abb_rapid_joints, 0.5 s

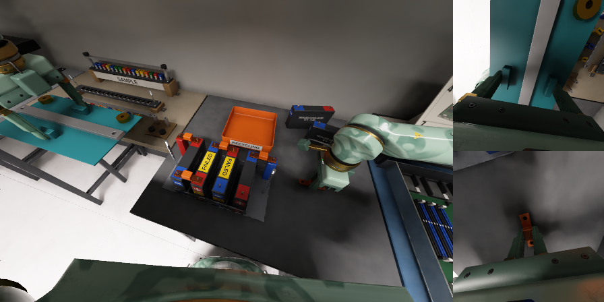R joints 103 61 -110 129 -126 91 -34, 386 -250 22, 0 0 -100, 97 -24 0, 17. L joints 108 78 -78 109 150 -138 -19, 421 420 208, 0 0 -100, 97 -24 0, 99. Torso joints 276. Base. Head 4 53. Camera 166 5 453, 60 4 -80, 7 -100 0
T_ROB_R: MoveAbsJ [103.2,60.6,-109.6,129.0,-126.4,90.5,-33.6], vmax, fine, tool0;
T_ROB_R: g_MoveTo 16.8;
T_ROB_L: MoveAbsJ [108.2,78.0,-78.3,108.9,150.4,-137.8,-19.4], vmax, fine, tool0;
T_ROB_L: g_MoveTo 99.4;
Set_torso [276.4];
Set_base [0.0,0.0,0.0];
Set_head [3.9,53.0];

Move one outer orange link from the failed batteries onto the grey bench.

T_ROB_R: MoveAbsJ [102.1,60.6,-110.0,128.7,-127.4,89.5,-33.1], vmax, fine, tool0;
T_ROB_R: g_MoveTo 31.8;
T_ROB_L: MoveAbsJ [108.4,77.9,-78.3,108.9,150.6,-138.0,-19.1], vmax, fine, tool0;
T_ROB_L: g_MoveTo 89.4;
Set_base [-0.1,0.1,0.0];
